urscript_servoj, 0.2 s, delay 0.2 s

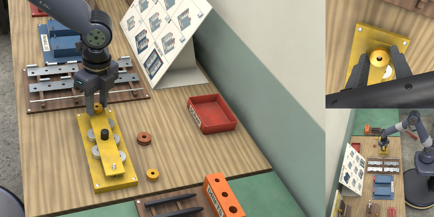R joints 13 41 87 0 52 -137, 511 -101 62, 0 0 -100, 82 57 -1, 37. Torso joints 464. Base. Camera 367 -879 719, 30 71 -64, 95 -31 10
servoj([0.2201, 0.7099, 1.5184, -0.0039, 0.9162, -2.3942])
rq_move(170)
set_torso([0.464])
set_base([0.000, 0.000, 0.0000])

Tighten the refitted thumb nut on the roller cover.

servoj([0.2192, 0.7098, 1.5182, -0.0060, 0.9150, -2.9166])
rq_move(255)
